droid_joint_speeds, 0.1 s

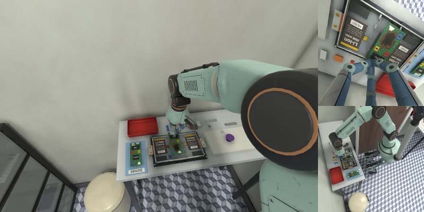R joints -20 22 91 -5 56 -77, 477 173 859, 0 0 -100, -17 99 0, 1, tips 0 -8 147, 7 4 147, -8 4 147. Torso joints 134. Base. Camera 68 216 1390, 73 6 -68, 8 -100 0

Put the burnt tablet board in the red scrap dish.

[-0.16, 0.17, -0.30, -0.02, 0.13, 1.56, 1.00, 0.000, 0.000, 0.000, 0.000, 0.000, 0.000, 0.000, 0.000, 0.000, 0.000, 0.000, 0.000, 0.00]
